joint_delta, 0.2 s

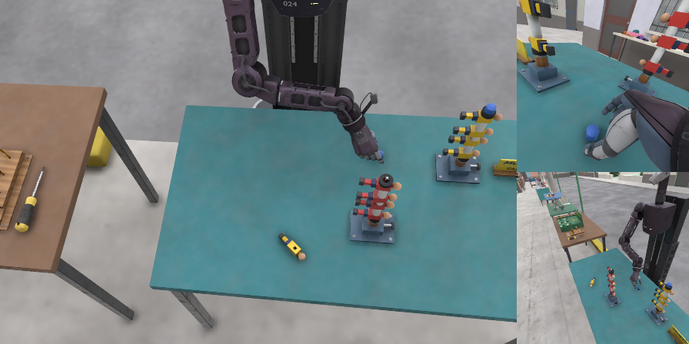R joints 36 1 -86 85 4 -53 89, 370 228 36, -12 44 -89, 97 26 0, 36, tips 13 5 105, 13 73 106, 6 36 62, -8 34 55, -18 33 50. Torso joints 686. Base. Camera 1131 43 1394, -45 -11 -89, -7 99 -8

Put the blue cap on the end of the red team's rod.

R494492499477493515501494t500506500i500496500m500500500l500500501 B500500500
